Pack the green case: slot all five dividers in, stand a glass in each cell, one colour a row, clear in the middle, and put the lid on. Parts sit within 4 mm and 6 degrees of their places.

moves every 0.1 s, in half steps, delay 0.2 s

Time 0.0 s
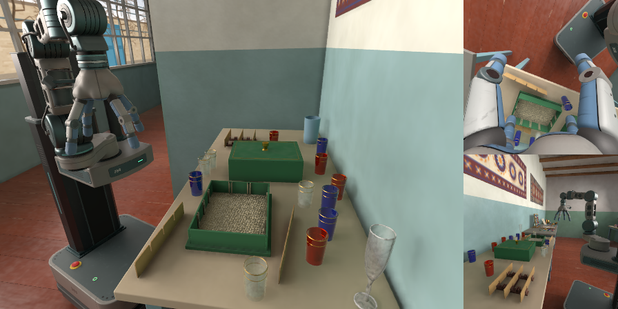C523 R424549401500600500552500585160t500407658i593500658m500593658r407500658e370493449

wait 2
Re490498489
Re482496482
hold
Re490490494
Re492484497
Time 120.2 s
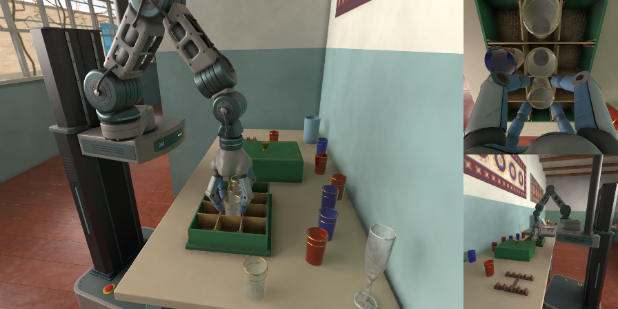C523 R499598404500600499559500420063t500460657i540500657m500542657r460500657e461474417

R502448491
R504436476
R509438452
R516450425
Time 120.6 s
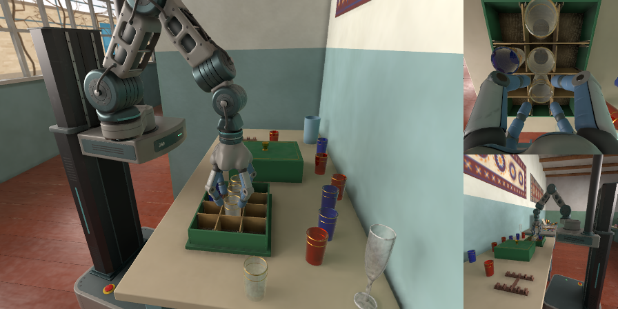C523 R499592403500600499560499420062t500460657i540500657m500540657r459500657e457471417

R521470407
R521488400
R521500398i501500501
R520506396
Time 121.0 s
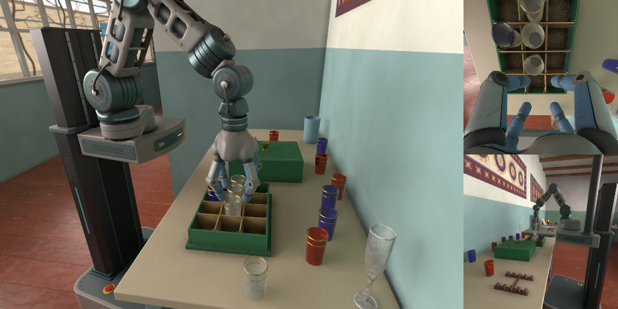C523 R502582389500600500559500420062t500460657i540500657m500540657r459500657e453470413

R520512396
R521516398
R521522405499500498500
R517528416
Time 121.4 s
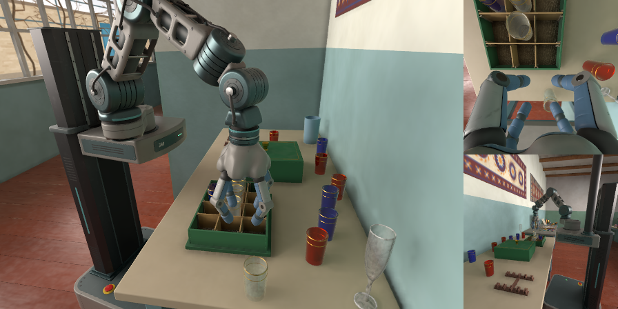C523 R506583367499600500560500420062t500460657i541500658m500540657r459500657e459477402

R513532436
R509532460
R505524482
R502512493
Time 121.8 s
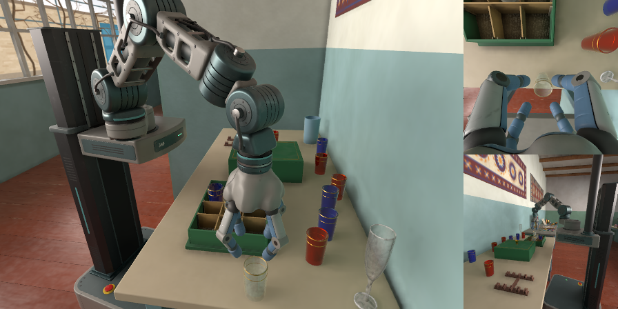C523 R510588350500600501560500420062t500460657i541500658m500540657r459500657e464488392

hold
hold
hold
R501512502e498508499
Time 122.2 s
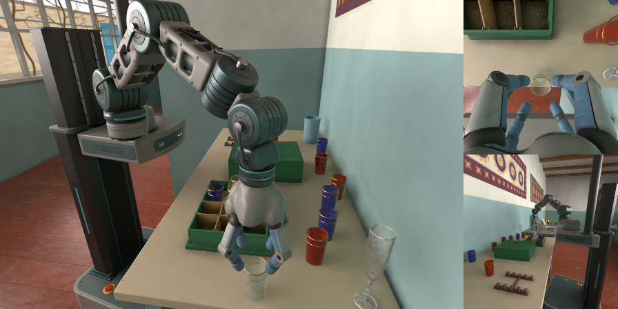C523 R510591347500600500560500420062t500460657i541500658m500540657r459500657e465491391

R501524504e501516496
R501534502
R500536500
R500532500
